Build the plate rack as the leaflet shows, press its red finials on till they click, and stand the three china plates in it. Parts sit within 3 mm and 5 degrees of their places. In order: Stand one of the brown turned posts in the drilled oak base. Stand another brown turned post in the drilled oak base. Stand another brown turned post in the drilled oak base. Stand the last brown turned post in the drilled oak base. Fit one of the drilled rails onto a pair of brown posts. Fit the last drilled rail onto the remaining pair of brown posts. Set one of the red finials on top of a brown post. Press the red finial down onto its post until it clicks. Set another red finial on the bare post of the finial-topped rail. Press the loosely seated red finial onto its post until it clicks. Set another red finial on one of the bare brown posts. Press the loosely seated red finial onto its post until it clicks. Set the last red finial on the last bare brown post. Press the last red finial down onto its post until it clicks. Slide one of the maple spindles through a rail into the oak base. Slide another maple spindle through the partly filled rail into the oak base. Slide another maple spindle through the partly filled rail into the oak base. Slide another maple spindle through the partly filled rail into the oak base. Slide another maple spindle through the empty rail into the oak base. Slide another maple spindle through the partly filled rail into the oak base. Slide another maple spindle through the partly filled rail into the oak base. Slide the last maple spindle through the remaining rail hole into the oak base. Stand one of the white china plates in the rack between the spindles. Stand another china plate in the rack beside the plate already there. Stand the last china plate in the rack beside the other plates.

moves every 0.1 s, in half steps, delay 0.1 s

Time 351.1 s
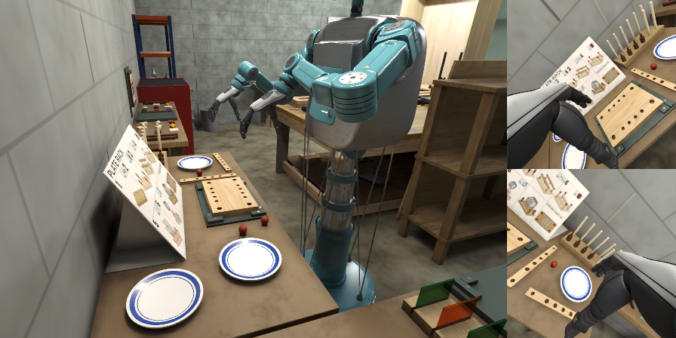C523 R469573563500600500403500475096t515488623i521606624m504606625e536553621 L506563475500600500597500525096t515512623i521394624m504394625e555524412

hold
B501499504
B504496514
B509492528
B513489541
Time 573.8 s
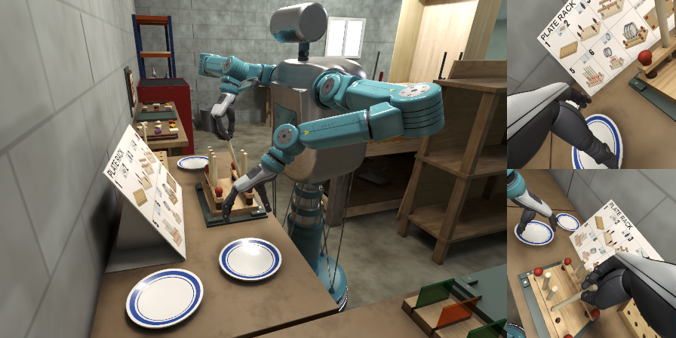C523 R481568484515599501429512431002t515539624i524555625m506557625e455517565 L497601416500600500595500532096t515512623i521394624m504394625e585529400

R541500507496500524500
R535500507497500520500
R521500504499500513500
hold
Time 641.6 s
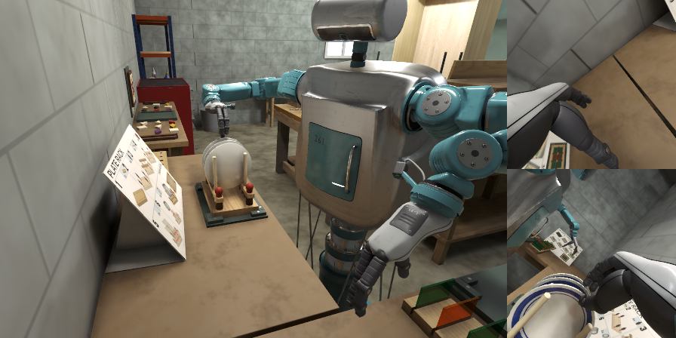C523 R474566488516581443520441422018t515531625i524563625m506563625e513542577 L549583334500600500585500553096t515512623i521394624m504394625e642521341

hold
hold
R507484504t500498500i500502500m500502500
R514468509t500493500i500507500m500507500
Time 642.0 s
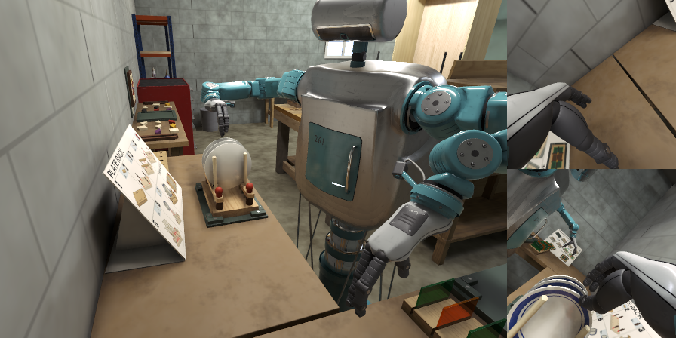C523 R474565489516580443520441422018t515531625i524563625m506563625e514542578 L549583334500600500585500553096t515512623i521394624m504394625e642521341

R527456516e525512506
R535450521e537518509
R540448526
R540452526
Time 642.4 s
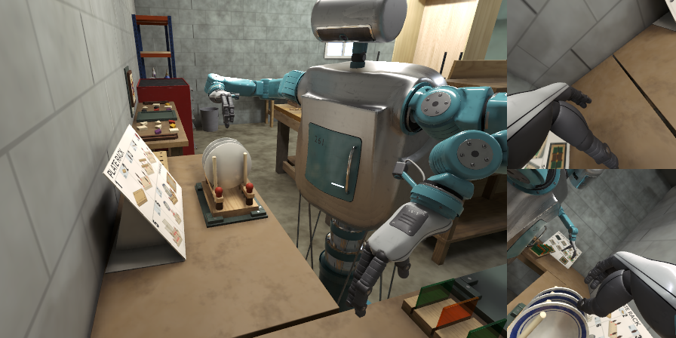C523 R480555492516581443520441422031t515524625i524570625m506570625e521545579 L549583334500600500584500553096t515512623i521394624m504394625e642521341

R532462521
R523472514
R513486507
hold
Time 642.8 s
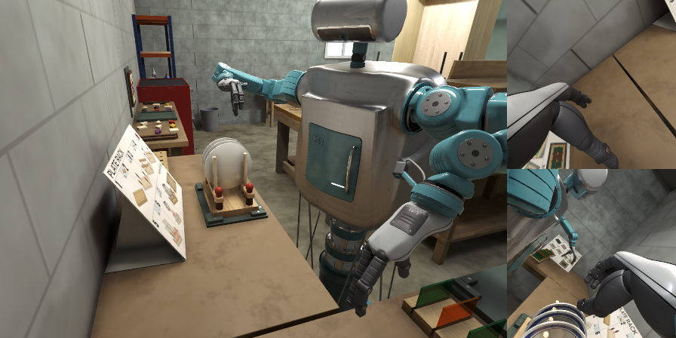C523 R486548496516581443520441422031t515524625i524570625m506570625e526546580 L550583334500600500585500553096t515512623i521394624m504394625e642521341

hold
R499500499
hold
hold
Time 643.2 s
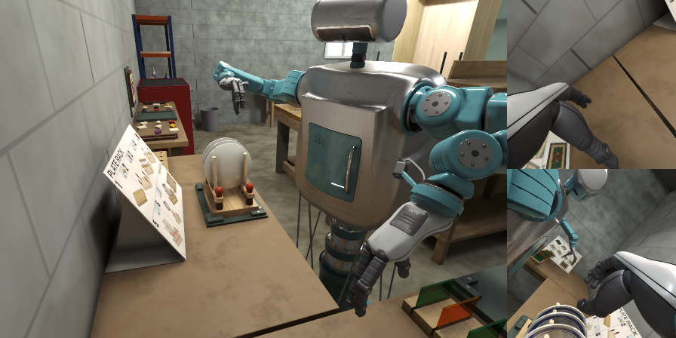C523 R487548496516580443520441422031t515524625i524570625m506570625e526546580 L549583334500600500585500553096t515512623i521394624m504394625e642521341

hold
hold
hold
hold
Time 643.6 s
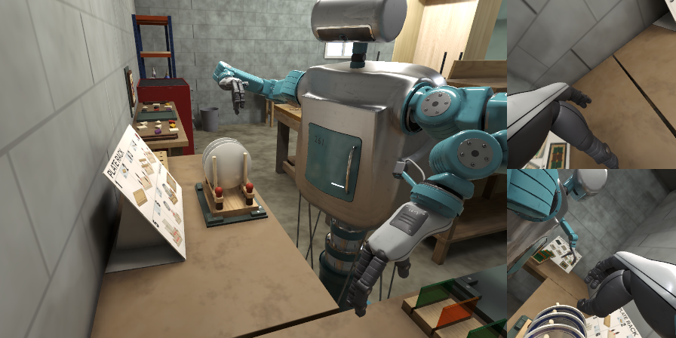C523 R487548496516580443520441422031t515524625i524570625m506570625e526546580 L549583334500600500585500553096t515512623i521394624m504394625e642521341

hold
hold
hold
hold
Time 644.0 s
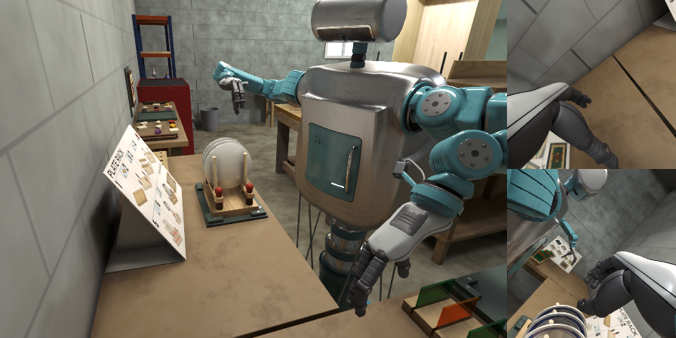C523 R487548496516580443520441422031t515524625i524570625m506570625e526546580 L549583334500600500585500553096t515512623i521394624m504394625e642521341

done
